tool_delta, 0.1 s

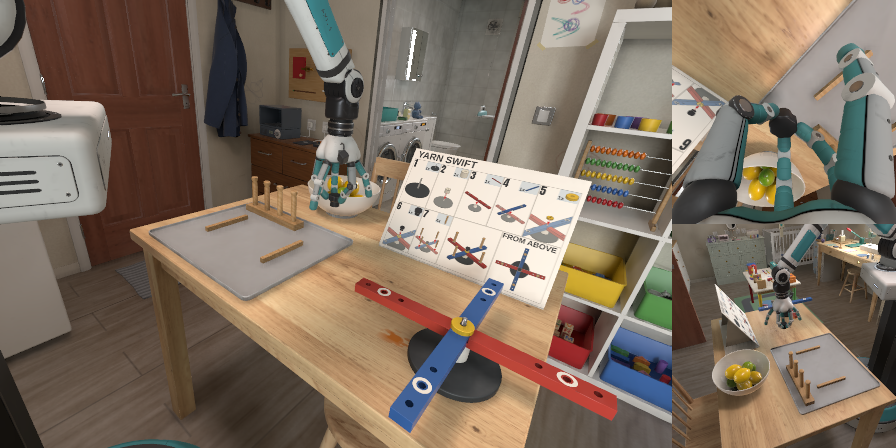R 18 261 771, 0 100 0, -65 0 76, 29, tips 0 -23 146, 89 -29 145, 13 18 146, -13 18 146, -90 -29 145. Base. Camera 1175, 3 40 92, 100 -8 0

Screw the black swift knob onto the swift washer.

R509449496500500489485t500515493i499501500m493489494r508488493l500500500
